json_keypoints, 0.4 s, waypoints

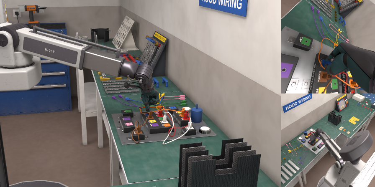R 649 -132 50, 6 -11 -99, 34 94 -8, 0, tips 11 38 122, 17 58 122, 7 33 70, -8 29 64, -17 31 57. Base. Camera 371 -1678 678, 15 93 -33, 99 -15 0
{"arm": {"points": [642.0, -119.3, 169.2, 645.2, -141.3, 50.9, 652.0, -122.6, 49.3], "thumb": [10.7, 37.7, 121.7], "index": [16.9, 58.0, 121.5], "middle": [6.8, 32.9, 70.2], "ring": [-7.7, 28.8, 64.2], "little": [-17.2, 30.5, 57.2]}, "base": [0.0, 0.0, 0.000]}

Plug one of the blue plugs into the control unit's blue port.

{"arm": {"points": [641.5, -118.6, 169.3, 642.7, -146.1, 51.5, 653.2, -116.9, 48.8], "thumb": [15.1, 25.1, 121.7], "index": [14.8, 70.1, 122.6], "middle": [6.8, 35.9, 83.8], "ring": [-8.4, 29.8, 72.8], "little": [-17.8, 31.4, 66.3]}, "base": [0.0, 0.2, 0.000]}
